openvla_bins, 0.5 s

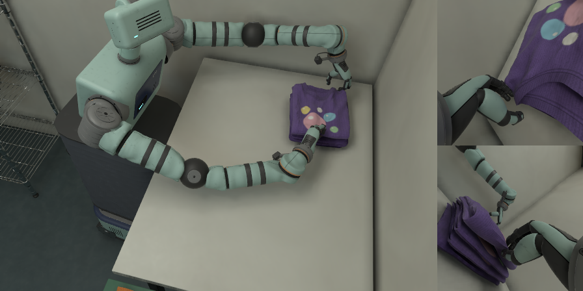R 335 -36 1239, 57 -8 82, 30 -91 -30, 4, tips 13 33 103, 18 48 104, 3 50 104. L 430 -221 1380, -16 47 87, -82 -55 14, 33, tips 12 -17 104, 18 -63 105, 3 -63 105. Base. Camera 1018, 0 -62 -79

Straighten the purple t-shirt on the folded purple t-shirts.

129 127 126 134 130 126 67 128 119 129 128 136 129 128 134 129 131 123 131 128 128 128 109 128 128 128 128 128 128 128 127 128 128 128 128
